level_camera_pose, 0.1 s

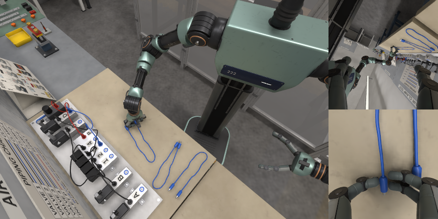R -149 962 473, -6 100 5, -90 -3 -44, 15, tips 0 -16 129, 12 16 130, -12 16 130. L 457 723 233, -75 35 57, -45 36 -82, 126, tips 0 75 145, 12 -74 147, -12 -74 147. Base. Camera 1780, 2 86 51, 100 -2 0
R463740368494600505410497456015t500500500i500500500m500500500 L614681308425535557455536418126t500500500i500500500m500500500 B500500500

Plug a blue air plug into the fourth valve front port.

R463741368494600505410497456010t500502501i500496501m500495500
